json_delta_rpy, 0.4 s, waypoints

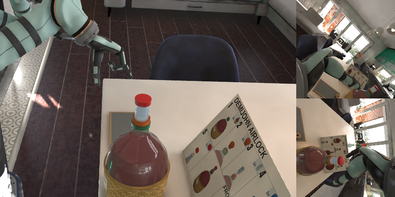R 518 -494 424, 10 -44 -89, 98 20 1, 52, tips 12 -5 104, 13 83 106, 5 36 62. L 456 -13 450, 27 -96 2, -96 -27 5, 81, tips 13 10 103, 18 -89 104, 3 -89 105. Base. Camera 319 -1214 884, 31 76 -57, 94 -32 9

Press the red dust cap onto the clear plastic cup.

{"right": {"position": {"x": -36.2, "y": 14.8, "z": 14.8}, "rotation": {"roll": 0.4, "pitch": 0.5, "yaw": 0.0}, "thumb": {"thumb_x": 0.0, "thumb_y": 0.1, "thumb_z": 0.0}, "index": {"index_x": 0.1, "index_y": 0.1, "index_z": 0.0}, "middle": {"middle_x": 0.0, "middle_y": -0.2, "middle_z": 0.4}}, "left": {"position": {"x": 0.9, "y": 0.0, "z": -0.5}, "rotation": {"roll": 0.0, "pitch": 0.1, "yaw": 0.0}}, "base": {"forward": 0.0, "left": 0.1, "turn_left": 0.0}}
